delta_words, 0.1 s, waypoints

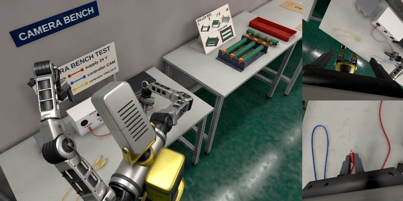R -94 1224 1065, -16 91 -39, -93 0 38, 13. L -399 737 674, 0 100 0, 43 0 90, 110. Base. Camera 1281, -3 72 69, 100 4 0

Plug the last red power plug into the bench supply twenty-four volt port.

R left 71 up 10 near 42 cw 18 close 13 L right 0 B500500500
